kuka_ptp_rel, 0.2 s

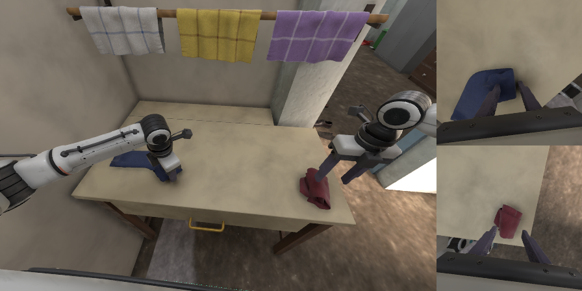R joints 90 62 -100 105 88 -81 -137, 444 -320 888, 0 1 -100, 0 -100 -1, 71. L joints 54 42 -69 103 53 -94 11, 463 227 803, 12 13 -98, -69 -70 -18, 51. Torso joints 373. Base. Head 6 49. Camera 148 8 1340, 66 7 -75, 10 -100 0

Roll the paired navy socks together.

L: PTP_REL {A1 -0.29, A2 -0.23, A3 -0.21, A4 -0.36, A5 -0.36, A6 0.39, A7 0.01}
